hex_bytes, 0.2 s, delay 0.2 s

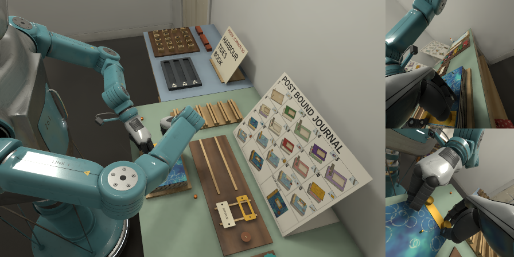R -76 723 590, -2 100 2, -52 -2 86, 15, tips 15 30 124, 21 60 125, 4 60 125. L -152 728 529, 17 97 -18, -68 25 69, 0, tips 21 -44 80, 19 -41 121, 6 -44 75. Base. Camera 781, 0 74 67, 100 -1 0

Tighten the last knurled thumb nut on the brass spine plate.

7FF8068017E27E68E9FF4800800800800800800800800800800800800800800800FFF800800800800800800800800800800800800
